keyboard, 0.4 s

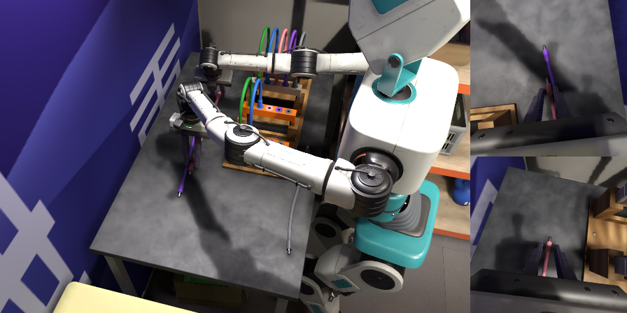R -63 1092 1222, 7 91 41, 98 0 -18, 30. L -142 1094 886, -5 97 -23, -97 0 23, 24. Base. Camera 1120, 0 77 64, 100 0 0

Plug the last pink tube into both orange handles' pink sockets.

L> d20 s5
